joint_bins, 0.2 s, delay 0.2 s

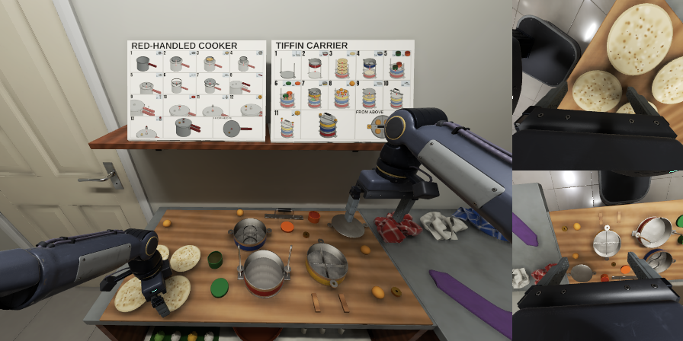R joints 8 5 18 76 -22 103 6, 391 -288 324, 0 0 -100, 0 100 0, 110. L joints -3 9 -12 122 -24 49 -53, 349 284 52, 0 0 -100, 86 50 0, 110. Torso joints 435. Base. Head 0 31. Camera 62 0 652, 86 0 -51, 0 -100 0

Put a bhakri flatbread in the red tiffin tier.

128 128 128 128 128 128 128 255 130 134 127 131 127 119 128 255 128 128 128 128 128 128
